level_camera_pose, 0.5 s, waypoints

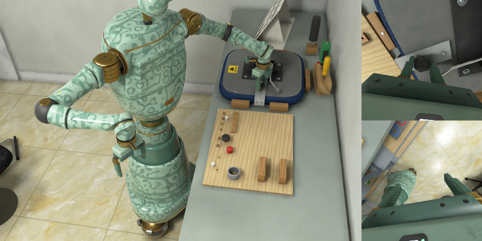R -259 1165 1083, 0 100 1, -69 0 -72, 110. L 329 1279 1687, 0 100 -1, 72 1 70, 37. Base. Camera 1367, -4 66 75, 100 6 0
R435791521500600501431500428110 L582820672500600499572501570037 B500500500

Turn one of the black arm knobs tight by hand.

R435791521500600500431500428110 L582820672500600499588500547000 B500500501
